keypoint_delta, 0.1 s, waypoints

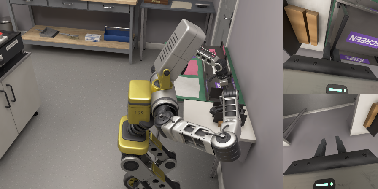R 472 825 882, 34 94 -2, 6 0 100, 32. L 573 933 1354, 34 94 -5, 13 1 99, 6. Base. Camera 1002, 2 58 81, 100 -4 0

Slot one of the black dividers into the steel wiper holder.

R501499500499500499499500499 L499510500499500496500500507 B501500500
